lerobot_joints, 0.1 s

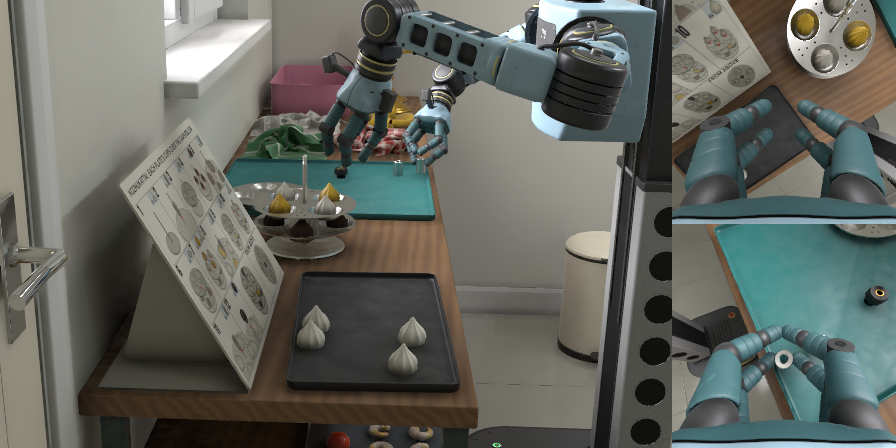R joints 82 112 -113 111 138 -53 -8, 321 -379 55, 31 67 -68, 91 -42 0, 0, tips 18 -8 128, 19 5 127, -19 16 131, -19 -16 131. L joints 77 81 -64 117 -86 83 -89, 459 307 221, 28 -20 -94, -57 -82 0, 26, tips 18 21 130, 19 -21 131, -19 -21 131, -19 21 131. Torso joints 651. Base. Camera 400 1782 564, 5 -95 -30, -100 -5 1
{"right_j1.pos": 81.8, "right_j2.pos": 112.4, "right_j3.pos": -113.0, "right_j4.pos": 111.2, "right_j5.pos": 137.8, "right_j6.pos": -52.6, "right_j7.pos": -7.7, "right_grip.pos": 0, "right_thumb_x.pos": 18.5, "right_thumb_y.pos": -8.2, "right_thumb_z.pos": 127.8, "right_index_x.pos": 18.6, "right_index_y.pos": 5.0, "right_index_z.pos": 126.6, "right_middle_x.pos": -18.6, "right_middle_y.pos": 15.6, "right_middle_z.pos": 130.6, "right_ring_x.pos": -18.6, "right_ring_y.pos": -15.7, "right_ring_z.pos": 130.8, "left_j1.pos": 77.4, "left_j2.pos": 80.8, "left_j3.pos": -63.6, "left_j4.pos": 116.9, "left_j5.pos": -86.0, "left_j6.pos": 83.1, "left_j7.pos": -88.6, "left_grip.pos": 23, "left_thumb_x.pos": 18.1, "left_thumb_y.pos": 21.3, "left_thumb_z.pos": 130.4, "left_index_x.pos": 18.6, "left_index_y.pos": -20.8, "left_index_z.pos": 130.8, "left_middle_x.pos": -18.6, "left_middle_y.pos": -20.6, "left_middle_z.pos": 130.5, "left_ring_x.pos": -18.6, "left_ring_y.pos": 21.4, "left_ring_z.pos": 130.8, "t1.pos": 650.5, "forward.pos": 0.0, "left.pos": 0.0, "turn_left.pos": 0.0}

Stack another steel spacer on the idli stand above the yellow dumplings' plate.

{"right_j1.pos": 80.4, "right_j2.pos": 111.8, "right_j3.pos": -107.2, "right_j4.pos": 118.9, "right_j5.pos": 133.6, "right_j6.pos": -49.5, "right_j7.pos": 3.0, "right_grip.pos": 0, "right_thumb_x.pos": 18.4, "right_thumb_y.pos": -7.0, "right_thumb_z.pos": 126.9, "right_index_x.pos": 18.6, "right_index_y.pos": 1.9, "right_index_z.pos": 124.9, "right_middle_x.pos": -18.6, "right_middle_y.pos": 0.8, "right_middle_z.pos": 124.1, "right_ring_x.pos": -18.6, "right_ring_y.pos": -1.1, "right_ring_z.pos": 124.9, "left_j1.pos": 77.3, "left_j2.pos": 80.8, "left_j3.pos": -63.6, "left_j4.pos": 116.9, "left_j5.pos": -86.0, "left_j6.pos": 83.1, "left_j7.pos": -88.7, "left_grip.pos": 23, "left_thumb_x.pos": 18.1, "left_thumb_y.pos": 21.4, "left_thumb_z.pos": 130.3, "left_index_x.pos": 18.6, "left_index_y.pos": -20.4, "left_index_z.pos": 130.7, "left_middle_x.pos": -18.6, "left_middle_y.pos": -20.2, "left_middle_z.pos": 130.4, "left_ring_x.pos": -18.6, "left_ring_y.pos": 21.4, "left_ring_z.pos": 130.8, "t1.pos": 650.6, "forward.pos": 0.0, "left.pos": 0.2, "turn_left.pos": 0.0}
